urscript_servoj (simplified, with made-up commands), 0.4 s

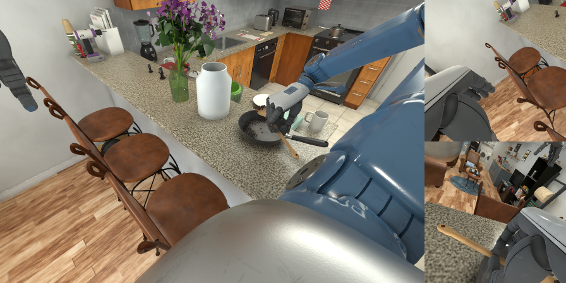R joints 21 122 -65 102 -8 69 64, 325 -651 82, -6 23 -97, 40 90 19, 0, tips 26 55 154, 26 80 156, 9 64 89, -14 61 79, -31 59 72. L joints 109 23 -79 103 75 -97 77, 694 -34 366, 0 0 -100, -100 0 0, 136, tips 21 15 175, 30 -149 177, 6 -149 178, -18 -150 173, -40 -147 146. Torso joints 553. Camera 114 -63 572, 51 -52 -69, -71 -70 0
right: servoj([0.3699, 2.1356, -1.1287, 1.7887, -0.1434, 1.2036, 1.1215])
right: rq_move(255)
right: set_thumb([0.026, 0.055, 0.154])
right: set_index([0.026, 0.080, 0.156])
right: set_middle([0.009, 0.064, 0.089])
right: set_ring([-0.014, 0.061, 0.079])
right: set_little([-0.031, 0.059, 0.072])
left: servoj([1.9056, 0.3977, -1.3860, 1.7905, 1.3026, -1.6882, 1.3498])
left: rq_move(0)
left: set_thumb([0.021, 0.015, 0.175])
left: set_index([0.030, -0.149, 0.177])
left: set_middle([0.006, -0.149, 0.178])
left: set_ring([-0.018, -0.150, 0.173])
left: set_little([-0.040, -0.147, 0.146])
set_torso([0.553])

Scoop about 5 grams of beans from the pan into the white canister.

right: servoj([0.3671, 2.1325, -1.1262, 1.7860, -0.1436, 1.2079, 1.1253])
right: set_thumb([0.026, 0.067, 0.147])
right: set_index([0.028, 0.069, 0.150])
right: set_ring([-0.015, 0.062, 0.079])
right: set_little([-0.030, 0.059, 0.073])
left: servoj([1.9057, 0.3986, -1.3859, 1.7917, 1.3024, -1.6883, 1.3503])
